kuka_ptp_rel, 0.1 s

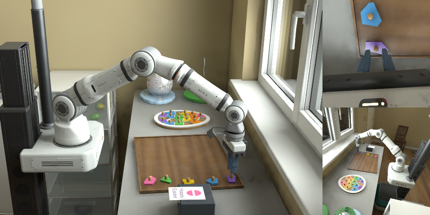R joints 22 53 67 0 60 -32, 694 -251 57, 0 0 -100, -18 98 0, 25. Torso joints 409. Camera 407 -1610 809, 2 94 -35, 100 -2 0

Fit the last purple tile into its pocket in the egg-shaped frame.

PTP_REL {A1 0.03, A2 0.35, A3 0.02, A4 0.00, A5 -0.36, A6 -0.03}
